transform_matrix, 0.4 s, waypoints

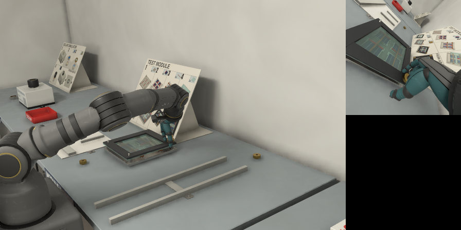R 586 145 51, 0 0 -100, 26 97 0, 37, tips 12 5 104, 13 73 105, 5 36 62. Base. Camera -78 -994 565, 50 81 -30, 84 -54 -8
matrix: -0.965 0.261 0.000 0.586 0.261 0.965 -0.002 0.145 -0.001 -0.002 -1.000 0.051; gripper: 0.037; thumb: 0.012 0.005 0.104; index: 0.013 0.073 0.105; middle: 0.005 0.036 0.062
base: 0.000 0.000 0.000

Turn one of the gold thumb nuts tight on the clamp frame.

matrix: -0.965 0.262 0.001 0.610 0.262 0.965 -0.002 0.162 -0.001 -0.002 -1.000 0.050
